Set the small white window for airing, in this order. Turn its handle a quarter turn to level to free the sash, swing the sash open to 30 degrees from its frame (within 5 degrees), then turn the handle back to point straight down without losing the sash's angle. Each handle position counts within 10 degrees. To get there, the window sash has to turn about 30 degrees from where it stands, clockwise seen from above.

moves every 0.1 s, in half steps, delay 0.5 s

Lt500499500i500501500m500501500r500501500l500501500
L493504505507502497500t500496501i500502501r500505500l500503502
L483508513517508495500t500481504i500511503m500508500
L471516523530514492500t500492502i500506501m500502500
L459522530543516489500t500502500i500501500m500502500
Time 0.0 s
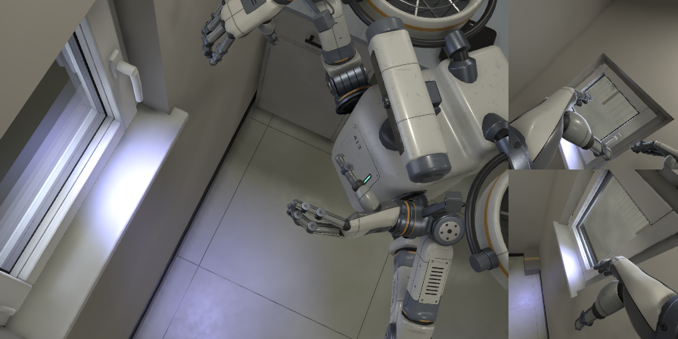C570 R512714383501600500406500466096t515488623i521606624m504606625r487607622l472604602e550720426 L543709317427498568567510573096t515512623i521394624m504394625r487393622l472396602e592759254

L452524533548518485500i500496499
L452526533550518484500
L453528531551518480500
L455528531549516480500
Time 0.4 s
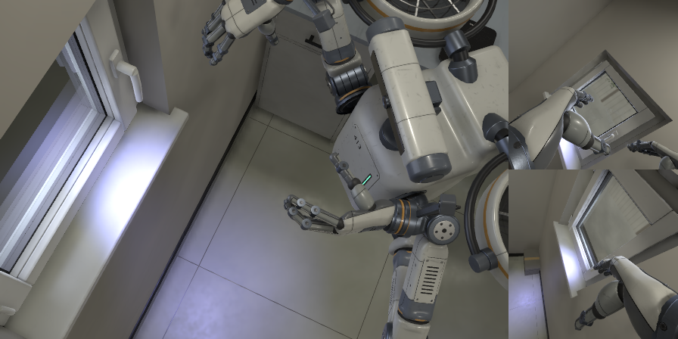C570 R512714383500600500406500466096t515488623i521606624m504606625r487607622l472604602e550720426 L541710319429493570570501571086t515501626i521401626m504399625r488398622l472398604e590760254

L455528529549514480500
L455528529552514478500
L455528529552514476500
L455530529550512476500
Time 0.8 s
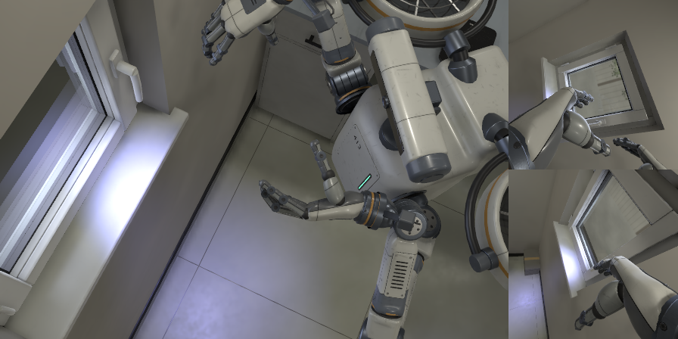C570 R512714383500600500406500466096t515488623i521606624m504606625r487607622l472604602e550720426 L531715326437474573577469555094t515507625i521399626m504398625r487398622l472399604e581765257

L457530528548510473500
L457530528546510473500
L459530530548510473500
L459530528549510471500
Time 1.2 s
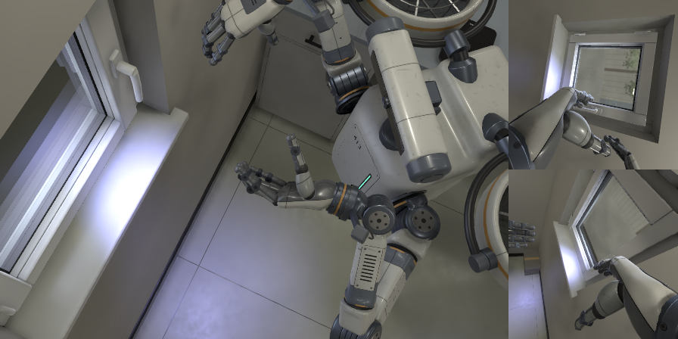C570 R512714383500600500406500466096t515488623i521606624m504606625r487607622l472604602e550720426 L521721332440457567575440529094t515507625i521399626m504398625r487398622l472399604e571771261

L462530527547510471500
L461532529547510469500
L463532529545508469500
L465530530545506469500
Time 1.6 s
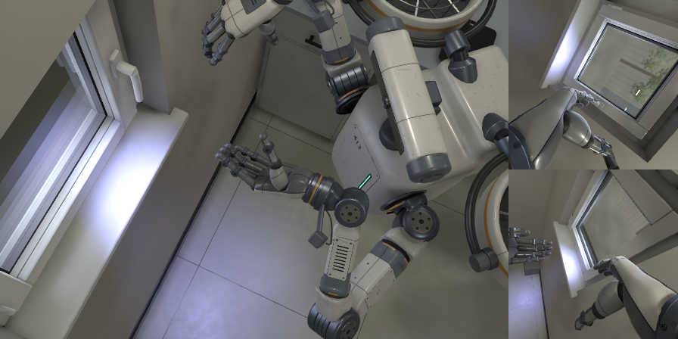C570 R512714383500600500406500466096t515488623i521606624m504606625r487607622l472604602e550720426 L511727338435447554562422498094t515507624i521399626m504398625r487398622l472399604e562779268

L467530530546506467500e482526535
L467532530546506467500e492516521
L467532532544506466500e496502507
L471530531544506466500e498494500
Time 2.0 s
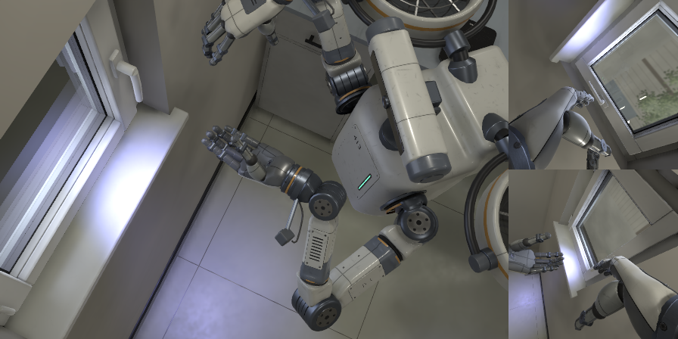C570 R512714383500600500406500466096t515488623i521606624m504606625r487607622l472604602e550720426 L502734344426445539542417464094t515507624i521399626m504398625r487398622l472399604e556787276

L473528531544506464500e498490498
L473528531542506464500e495490505
L475528532542506464500e495488505
L477528532543506462500e496482501
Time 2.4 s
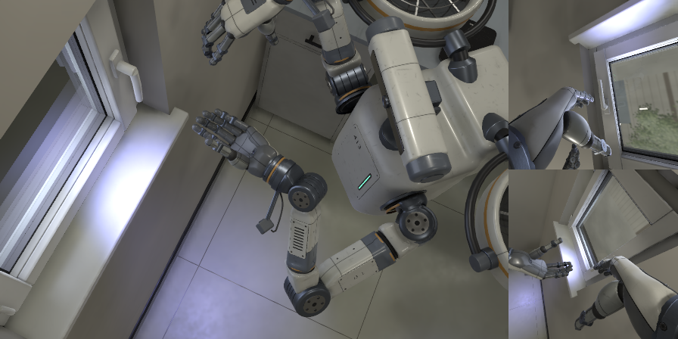C570 R512714383500600500406500466096t515488623i521606624m504606625r487607622l472604602e550720426 L494741350415454525520427435094t515507624i521399626m504398625r487398622l472399604e552793284

L477526532543504462500e496478501
L479524532543504462500e494492507
L481522533541506461500
L483522533541506461500e488510528
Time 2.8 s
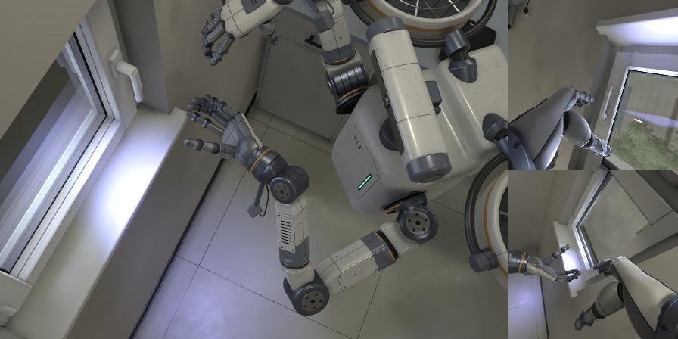C570 R512714383501600500406500466096t515488623i521606624m504606625r487607622l472604602e550720426 L488748357406471516501449414094t515507624i521399626m504398625r487398622l472399604e551791285

L486518530536504465500e492506519
L491514525530504472500e492504521
L495508515520502482500
L499502506508500491500
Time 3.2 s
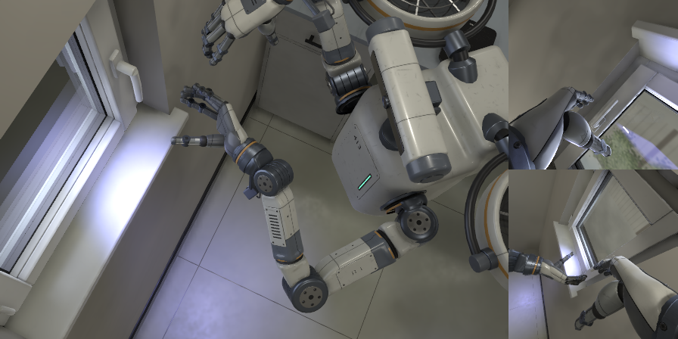C570 R512714383500600500406500466096t515488623i521606624m504606625r487607622l472604602e550720426 L483754364401494514488481403094t515507624i521399626m504398625r487398622l472399604e550788285

hold
hold
L496500499
L480500496
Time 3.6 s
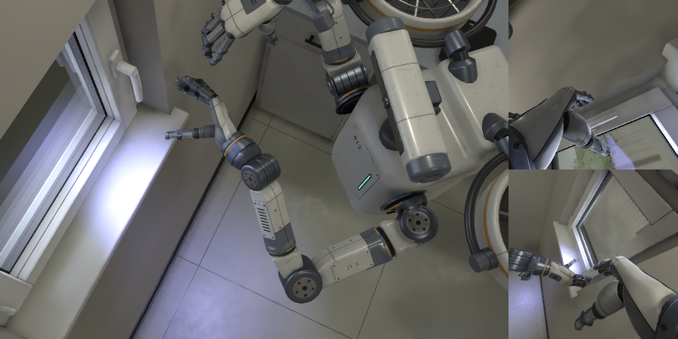C570 R512714383501600500406500466096t515488623i521606624m504606625r487607622l472604602e550720426 L480759370403514518483510402094t515507624i521399626m504398625r487398622l472399604e548790291

L460502496500500498500
L447506501
L439508508
L443510511
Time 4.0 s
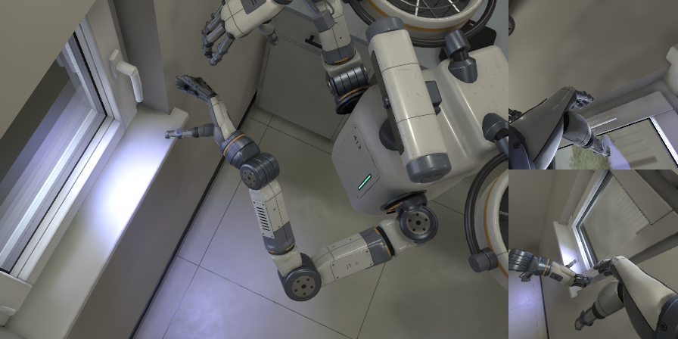C570 R512714383501600500406500466096t515488623i521606624m504606625r487607622l472604602e550720426 L480759370403516518484512402094t515507624i521399626m504398625r487398622l472399604e548791292

L451508510
L462506506e493482515
L471504504498500502500e496480507
L480500496493500505500e495478503
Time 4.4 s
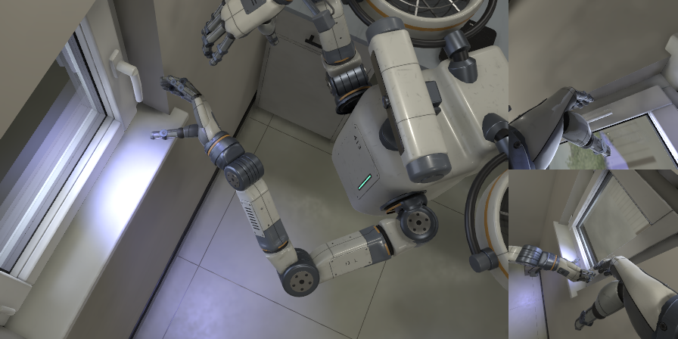C570 R512714382500600500406500466096t515488623i521606624m504606625r487607622l472604602e550720426 L471760370403517518484512402094t515507624i521399626m504398625r487398622l472399604e546789294

L488498491486502507500e499478496
L489494483480500510500e500472492
L490490478473500513500
L489486473469500514500
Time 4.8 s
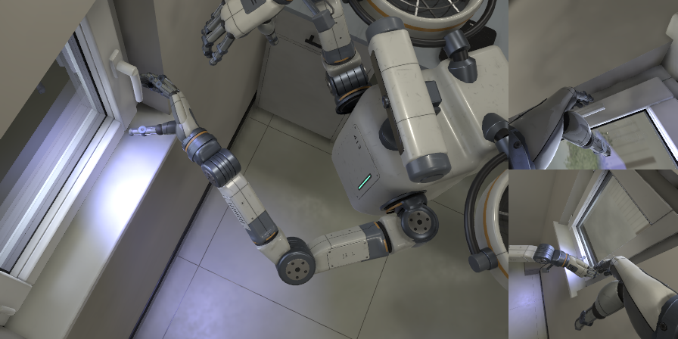C570 R512714383500600500406500466096t515488623i521606624m504606625r487607622l472604602e550720426 L461762372403517518484512402094t515507624i521399626m504398625r487398622l472399604e544786299

L486486470466498515500
L483484464464498517500i500508502
L480482457464498517500i500512504m500503500r500501500
L477480452464496515500i500518506
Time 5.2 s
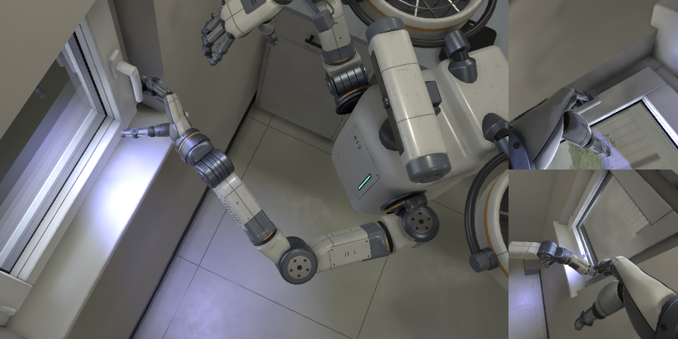C570 R512714383501600500406500466096t515488623i521606624m504606625r487607622l472604602e550720426 L458761370402513517483498401094t515507624i521397625m504398625r487398622l472399604e544781299

L477476452464494517500i500521507m500506501
L479472455465496519500i500523507m500506501
L482468458465496519500i500525507m500507501r500502501
L483464462465496519500i500526507
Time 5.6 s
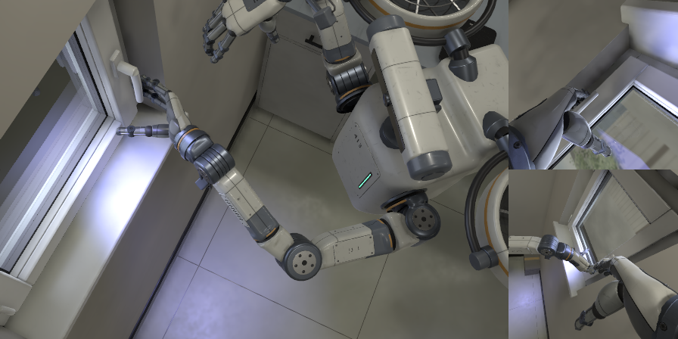C570 R513714384500600500406500466096t515488623i521606624m504606625r487607622l472604602e550720426 L457757367401505516483471406096t515507624i521386621m504395625r487397621l472399604e544774298

L485462464465496519500i500527506
L486460469465496519500i499527505m500505500e511452506
L487458473465496521500i499527505r500499500e515446505
L489456475465496521500i499525504m500502500e516446510
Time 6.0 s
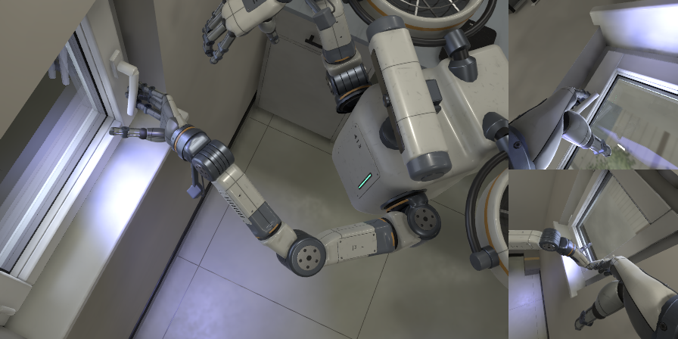C570 R512714383500600500406500466096t515488623i521606624m504606625r487607622l472604602e550720426 L454752362401498516488446417096t515507624i521389622m504397625r487398621l472399604e545767299

L492454478465498519500i499524504e518448514
L493452482465498519500i499524503m501500500e521448517
L495452487465498521500m501499500e521450519
L498452489465498521500e520456521
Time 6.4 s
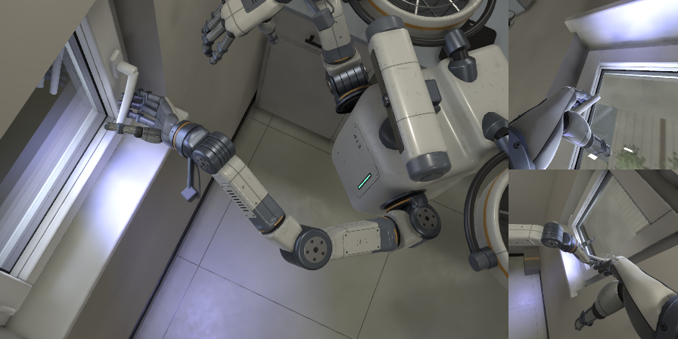C570 R512714383501600500406500466096t515488623i521606624m504606625r487607622l472604602e550720426 L453746359402490517496424435094t515507624i522396625m504401625r487399622l472399604e546759301

L499450494465498521500i499522503m500498500
L501452496467498522500i499521503m499498500
L504452499467498522500m499498500
L504456503472500519500
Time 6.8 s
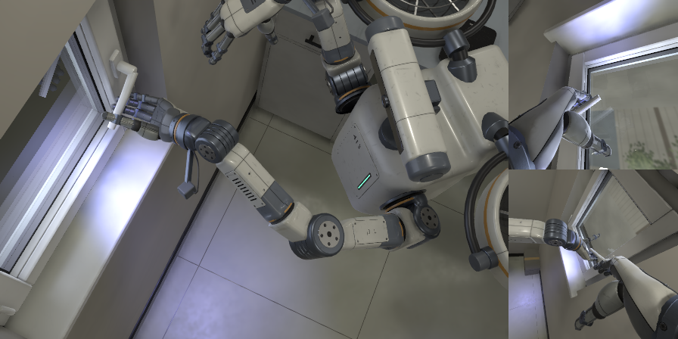C570 R512714383501600500406501466096t515488623i521606624m504606625r487607622l472604602e550720426 L452739357404484521506410457092t515507624i522399625m504402625r487398622l472399604e549749304

L503462505476500516500
L505472505483500513500
L504478503490500510500
Li500522503
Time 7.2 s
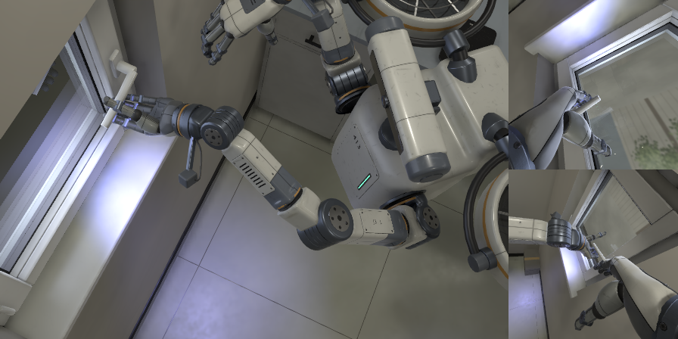C570 R512714383501600500406501466096t515488623i521606624m504606625r487607622l472604602e550720426 L452732358406478526518403482093t515507624i521399625m504400626r487398622l472399604e552742308

hold
L502486500499500504500
L502486500i501524504
Li501525504
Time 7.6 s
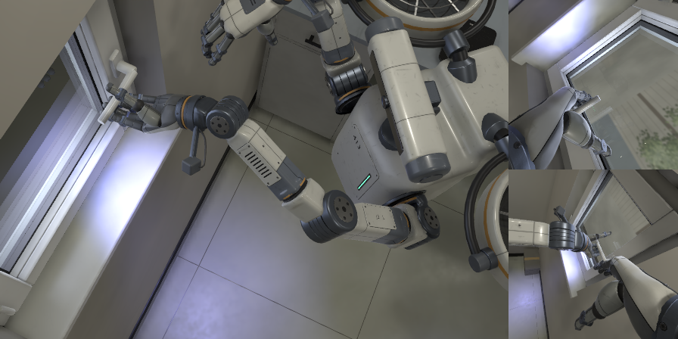C570 R512714383501600500406501466096t515488623i521606624m504606625r487607622l472604602e550720426 L452727359408475530525403497094t515507624i520398625m504399626r487398622l472399604e554739311

L502488500501500504500t500495500i501514503m500505500r500504499l500504502
L496502499508500502500t500489500i501506502m500511500r500510499l501509504
L491520496515500499500t500489500i500504501m500499500r500506500l501509504
L488532498515500499500t500490500i500503501m500497500r500497500l500498499
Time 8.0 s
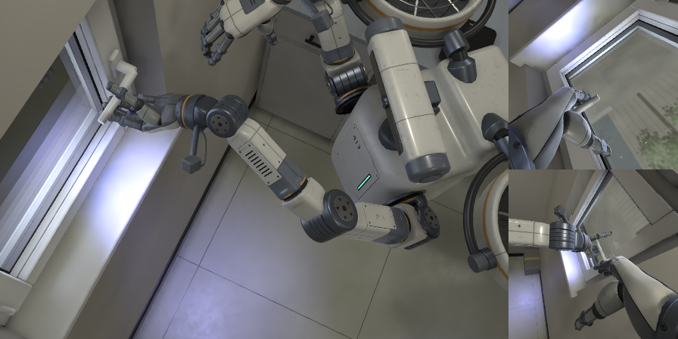C570 R512714383501600500406501466096t515488623i521606624m504606625r487607622l472604602e550720426 L452727359408475530526403498095t515507624i520397625m504399626r487398622l472399604e554739312

L487538501511500498500t500490500
L487540505t500489500i500499500r500495500
L489532506502500500500t500490500
L493522505t500491500
L496514501t500492500
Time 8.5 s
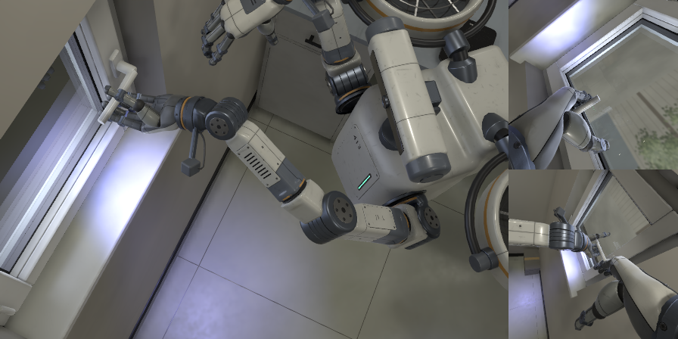C570 R512714383501600500406500466096t515488623i521606624m504606625r487607622l472604602e550720426 L452728358408473529526404493081t515497625i521399625m504404626r487405621l472404607e553740310

L498508502500500500500t500492500
Lt500496499i500505501m500503500r500501500l500501500
Lt500499500i500504500m500504500r500505500l500504502
Lt500499500i500510500m500512500r500512500l500512503
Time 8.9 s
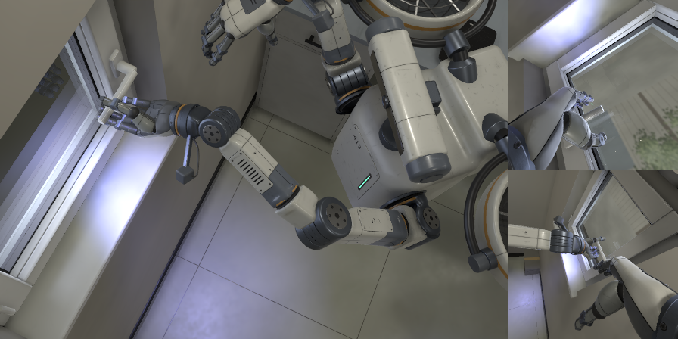C570 R512714383501600500406500466096t515488623i521606624m504606625r487607622l472604602e550720426 L449735359408472527526404488071t515485625i521399626m504399625r487399622l472402605e551743309

Lt499500500i500508499m500512500r500512500l500512502
Lt500499500i500502499m500505500r500505500l500505501
Lt500499500i500502500m500505500r500505500l500506500
Li500505500m500505500r500505500l500506500
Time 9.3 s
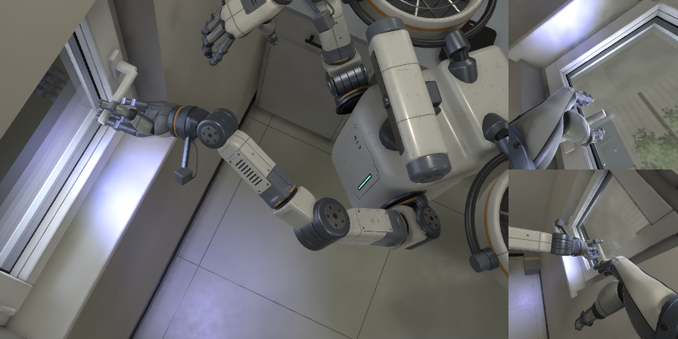C570 R512714383501600500406500466096t515488623i521606624m504606625r487607622l472604602e550720426 L448737359408471527527404488061t515476625i521400626m504400625r487399622l472402606e551744309

Lt500499500i500505500r500505500l500505500
Lt500498500i500504500m500505500r500505500l500505500
Lt500498500i500504500m500505500r500505500l500505500
Lt500497500i500505500m500505500r500505500l500505500
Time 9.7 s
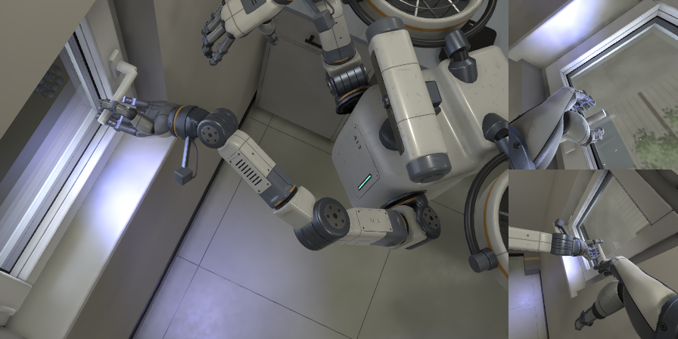C570 R512714383501600500406500466096t515488623i521606624m504606625r487607622l472604602e550720426 L449737359408471527526404488050t515476625i521410625m504412625r487411622l473415609e551744309

Lt500497500i500504500m500505500r500505500l500505500
Lt500497500i500505500m500505500r500505500l500505500
Lt500496500i500505500m500505500r500505500l500505500
Li500505500m500505500r500505500l499505500
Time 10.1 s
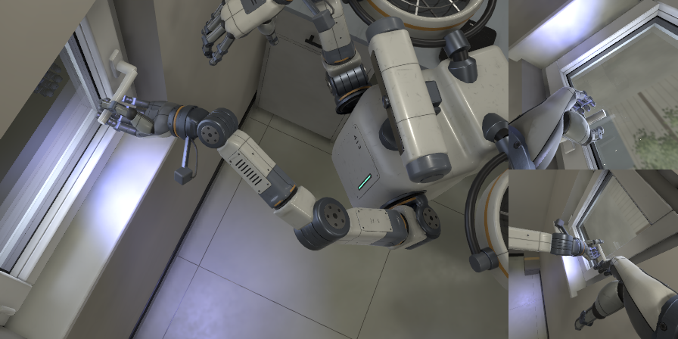C570 R512714383501600500406500466096t515488623i521606624m504606625r487607622l472604602e550720426 L449737359408471527526404488044t515474625i521414626m504417626r487417622l473421609e551744309

Lt500497500i500505500m500506500r500505500l499505500
Lt500496500i500506500m500506500r500505500l500505500
Lt500496500i500506500m500506500r500505500l500505500
Lt500496500i500506500m500506500r500505500l500505500
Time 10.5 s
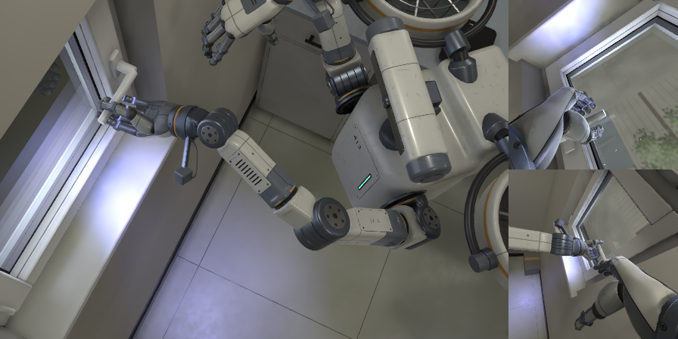C570 R512714383501600500406500466096t515488623i521606624m504606625r487607622l472604602e550720426 L449737359408471527526404488034t515471625i521420626m504424626r487423622l473428609e551744309

Lt500496500i500506500m500506500r500505500l500505500
Lt500495500i500506500m500506500r500505500l500505500
Lt500500499i500506500m500506500r500505500l500501500
Li500506500m500506500r500505500
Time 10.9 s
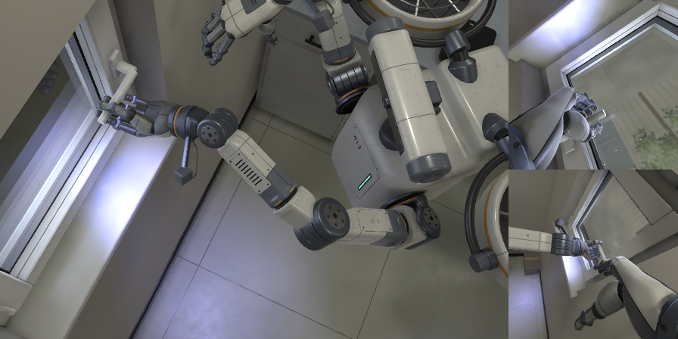C570 R512714383501600500406500466096t515488623i521606624m504606625r487607622l472604602e550720426 L449737359408471527526404488023t515467625i521427626m504431626r487430622l472435609e551744309

Li500506499m500506499r500505500
Li500506500m500506500r500505500
Lt500501500i500505500m500505500r500505500
Li500505500r500505500
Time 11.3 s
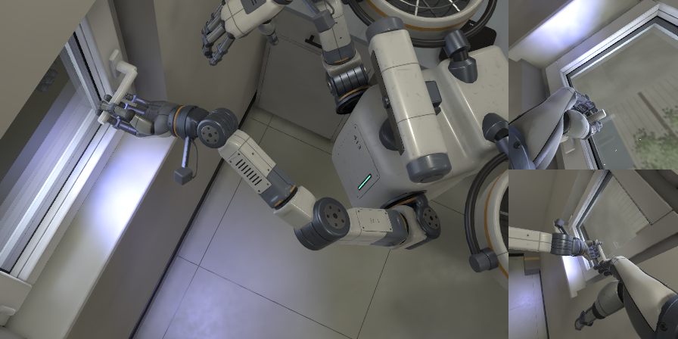C570 R512714383501600500406500466096t515488623i521606624m504606625r487607622l472604602e550720426 L449737359408471527526404488012t515464625i521435626m504439626r487436622l472440609e551744309

Li500505500r500505500
Lt501487496i500508497m500503498r500507500l500501500
Lt503474489i499514493m501507496l500502500
Lt504466483i499519490m501509495
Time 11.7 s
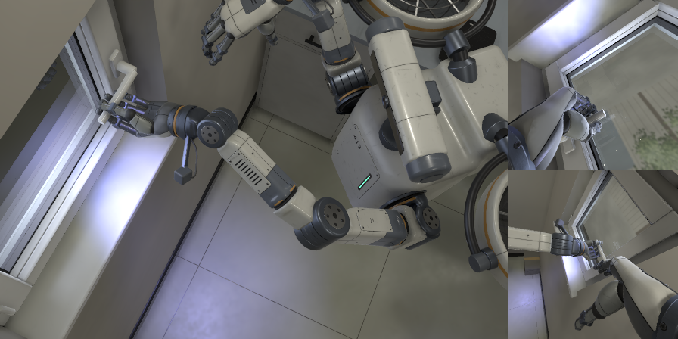C570 R512714383501600500406500466096t515488623i521606624m504606625r487607622l472604602e550720426 L448737359408471527526404488005t515464624i521442625m504447625r487442622l472440609e551744309

Lt504470484r501506497l501503499
Lt503473486
Li502517492r501504498
L502506500r501502499
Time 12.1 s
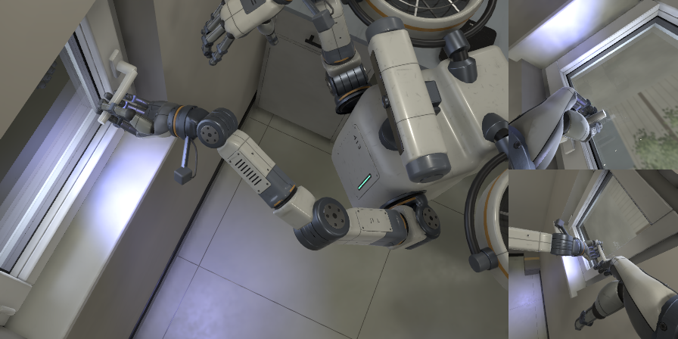C570 R512714383501600500406500466096t515488623i521606624m504606625r487607622l472604602e550720426 L448737359408471527526404488002t515464624i521446626m504450625r487449622l472440609e551744309

L509506496500502498500t504473486
L517506487m500505497
L529506479502504498500r500501500
L539508469502506498500t502473486m501504498
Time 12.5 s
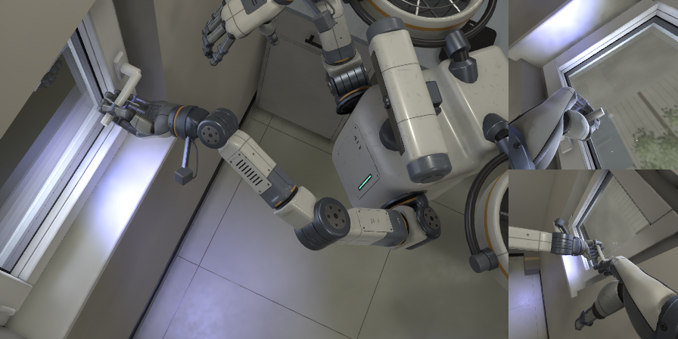C570 R512714382500600500406500466096t515488623i521606624m504606625r487607622l472604602e550720426 L449736359408471527527404488000t515458622i517448624m504454623r488454621l473443609e551744309

L549508461502506498500m501503499
L554508454501508496500r500502499
L557508451501508496500
L554508448503508496500t502474487i497517492
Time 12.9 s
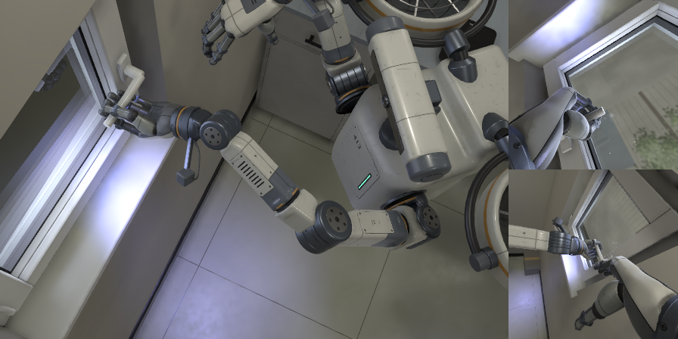C570 R512714383501600500406500466096t515488623i521606624m504606625r487607622l472604602e550720426 L450736358408471528526404487000t517457622i523449624m504456622r488455620l473443608e552743306

L552508445503508496500
L550510445503508496500e546512436
L548510447501508496500i500520491m501503498
L543510450501508496500
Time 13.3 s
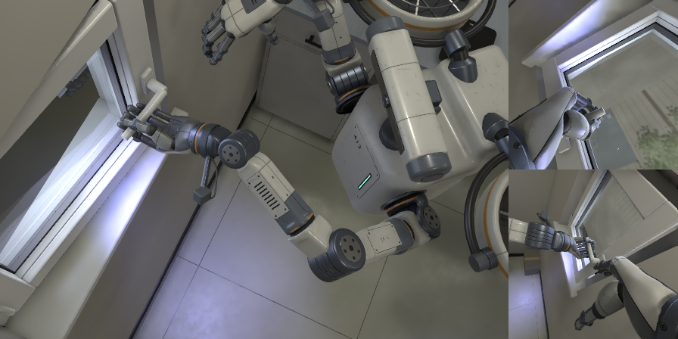C570 R512714383501600500406500466096t515488623i521606624m504606625r487607622l472604602e550720426 L461736351410471532525405484000t517457622i523449624m504457622r488456620l473444608e558742292

L536510452501508496500
L532508456501506496500
L526508463501506496500t502474487
L521508470
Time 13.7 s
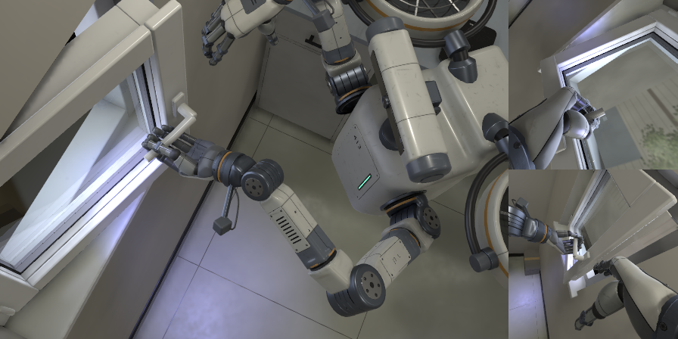C570 R512714383501600500406500466096t515488623i521606624m504606625r487607622l472604602e550720426 L472736340412471537523405480000t515456622i518448625m504457622r488457620l473444608e566744277

L515508475500502498500
L512508482500502498500
L506508489
Lt501475487
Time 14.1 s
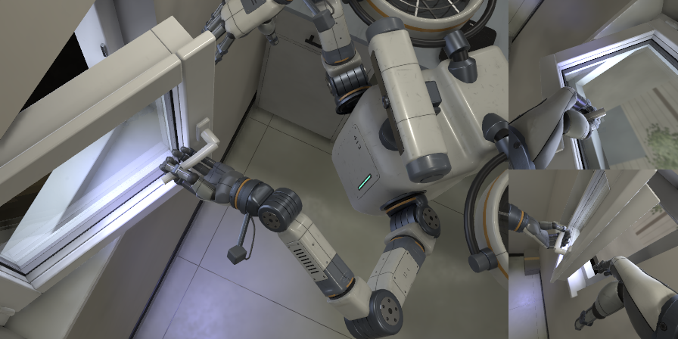C570 R512714383501600500406500466096t515488623i521606624m504606625r487607622l472604602e550720426 L480736330413473542520404478000t516456622i521448625m505457622r488457620l473444608e574748267

hold
hold
L502516500504500493500
L504522501509500486500
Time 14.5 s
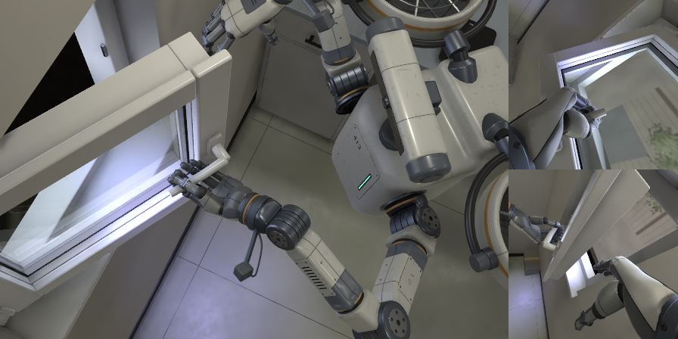C570 R512714383501600500406500466096t515488623i521606624m504606625r487607622l472604602e550720426 L484736325414473544518405477000t516456622i521448625m505457622r488457620l473444608e578751264

L505534503515500477500
L505544505519500469500t501473486i498518491
L509548506522500464500
L511548508522500464500
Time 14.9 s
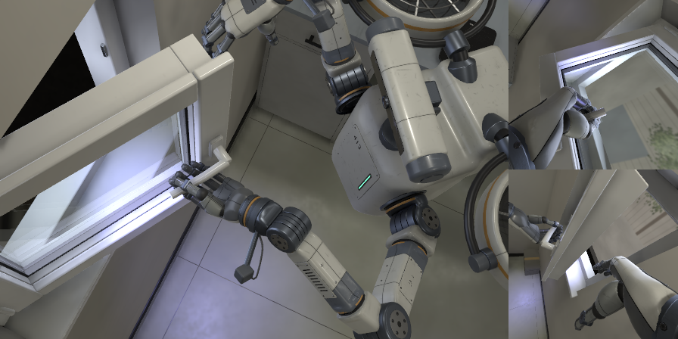C570 R512714383501600500406500466096t515488623i521606624m504606625r487607622l472604602e550720426 L484736324414473544518405476000t516456622i521448625m505457622r488457620l473444608e578751263

L514548511522500464500i498517492
L516546511521500466500
L518542514521500466500i498517491
L521540517522500464500i500518491
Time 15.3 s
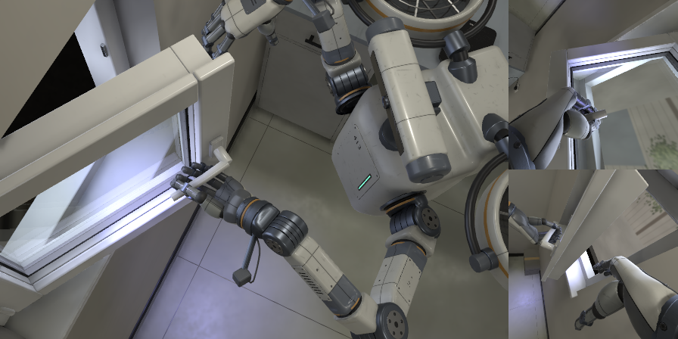C570 R512714382501600500406500466096t515488623i521606624m504606625r487607622l472604602e550720426 L484740324411482541502407464000t516458622i522449625m505458622r488457620l473444608e577752263

L523538519522502464500e498506498
L525538519521502466500i498517492
L527534520521500466500
L530534523522500464500
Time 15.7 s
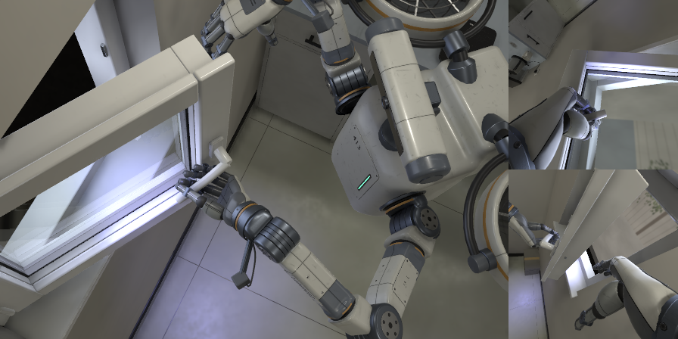C570 R512714382501600500406501466096t515488623i521606624m504606625r487607622l472604602e550720426 L486747325408497539481416449000t516458622i519449625m505458621r488457620l473444608e575753264

L532530523522502464500
L532528523521502466500
L534526525521502466500
L536524526521502466500
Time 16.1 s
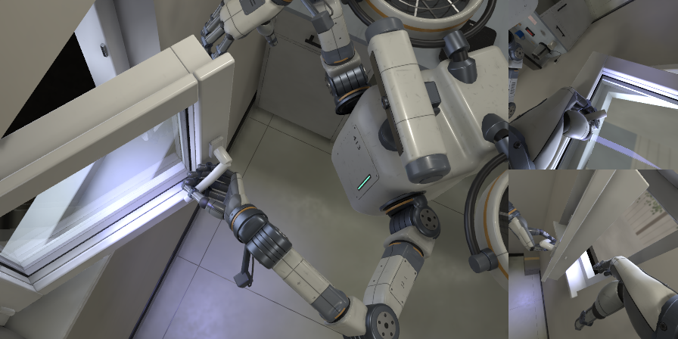C570 R512714382501600500406501466096t515488623i521606624m504606625r487607622l472604602e550720426 L489753328409512540462433436000t516458622i521449625m505458621r488457620l473444608e574755264

L537520528521502466500
L539518529521502466500
L539514529521502466500
L539510529521502468500
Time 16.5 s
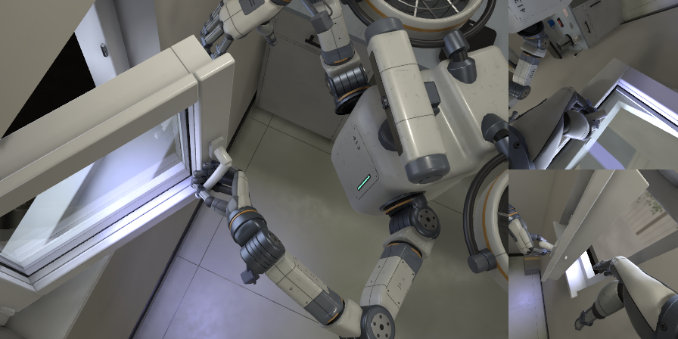C570 R512714382501600500406501466096t515488623i521606624m504606625r487607622l472604602e550720426 L493758331414527543449457426000t516458622i522449625m505458621r488457620l473444608e573757264

L539508529519504469500
L537506526518504471500
L532504523513502478500
L528504520507502487500t504471485
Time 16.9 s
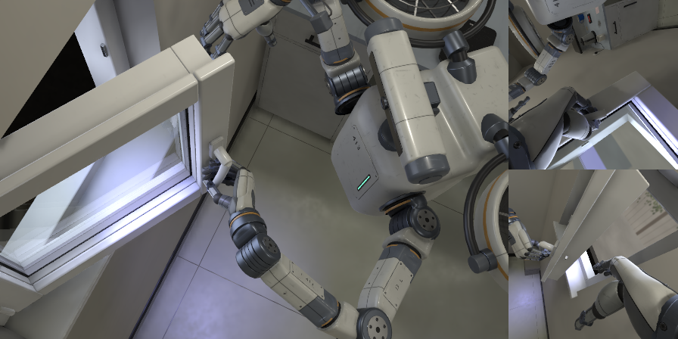C570 R511714382501600500406501466096t515488623i521606624m504606625r487607622l472604602e550720426 L498761334422539549442484420000t516458622i522450625m505458621r488457620l473444608e572760263

L528504520504504493500
Lt504470484i498516492
hold
hold
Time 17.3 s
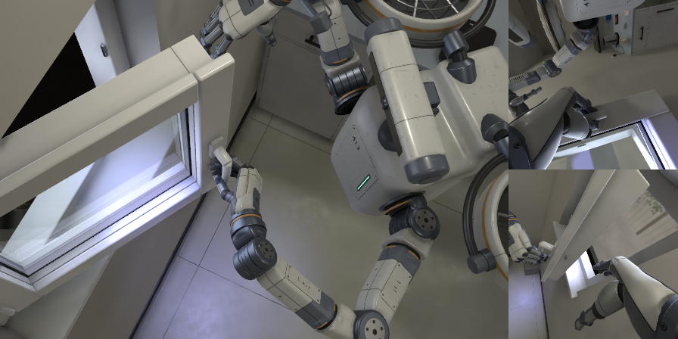C570 R511714382501600500406501466096t515488623i521606624m504606625r487607622l472604602e550720426 L502762338431546556441508420000t515458622i522450625m505458621r488457620l473444608e572762262

L520504514490504510500t503476489i499512494
L512504509482502519500t501492497i500504498m500501500
L511504508487502516500t500501500i501499500m500499500r500499500l500499500
L509504508t500503500i502498500m500496500r500496500l500497500
L509504504t500504500i501495500m501493501r500497499l500496500
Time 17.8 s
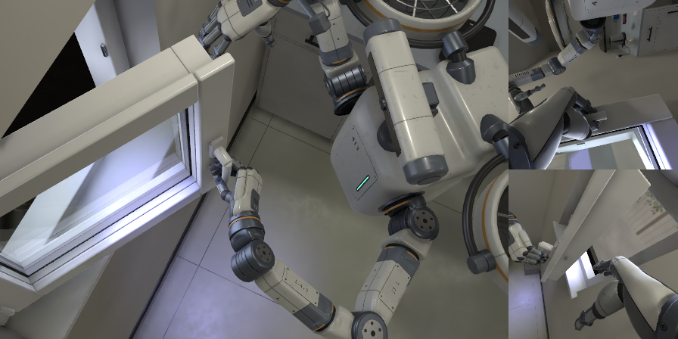C570 R511715382501600500406501466096t515488623i521606624m504606625r487607622l472604602e550720426 L502762338433547557441513420000t515459622i520450624m505459621r488457620l473444608e572763262

L513500499t499517501i501484501m501478505r499478502l499489501
L528488481t499533500i501472501m501462506r499466503l500477502
L547480463502498502500t500536499i500477501m500470503r499470502l499476501
L558482455t500515500i500482500m498484500r501484500l500484499
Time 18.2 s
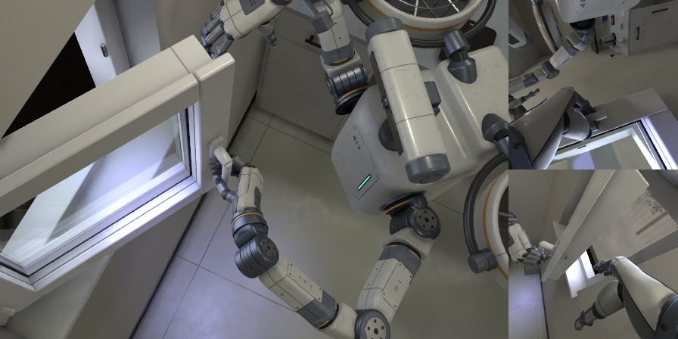C570 R512714382501600500406501466096t515488623i521606624m504606625r487607622l472604602e550720426 L503762338429545555440502420000t516461623i519449624m505459621r488457620l473443608e572762262

L560488455t500499500m498491499r500490499l501493499
L557490461l501497499
L552492466r500496500
L540494474
